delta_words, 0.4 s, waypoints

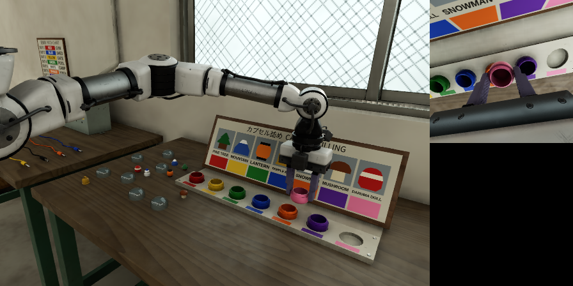R 219 339 614, 1 100 0, 80 0 -60, 45. Base. Camera 416, 1 33 94, 100 -2 0

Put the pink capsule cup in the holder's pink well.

R right 72 down 1 near 70 tipaway 0 close 4 B500500500
